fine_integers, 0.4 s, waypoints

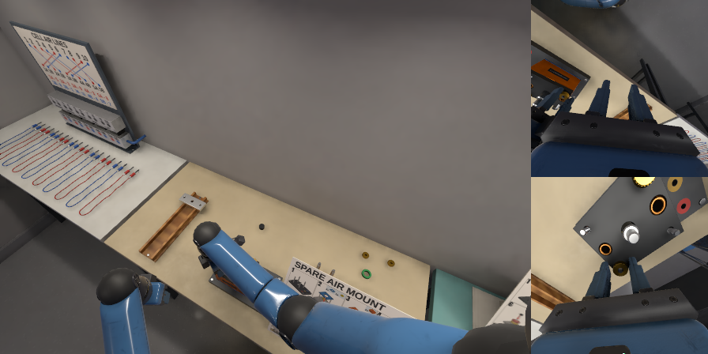R 461 113 930, 0 0 -100, -89 -45 0, 34. L 361 274 1001, 18 -3 -98, 11 99 -1, 34. Base. Camera 109 -8 1765, 67 -7 -74, -11 -99 0
46057,11275,93050,-26725,16511,13,3425,36055,27374,100103,1665,29557,-266,3428,0,0,0

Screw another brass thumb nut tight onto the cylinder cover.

46050,11272,93095,-31140,4220,5,3425,36048,27362,100109,1664,29556,-265,3428,0,-9,3
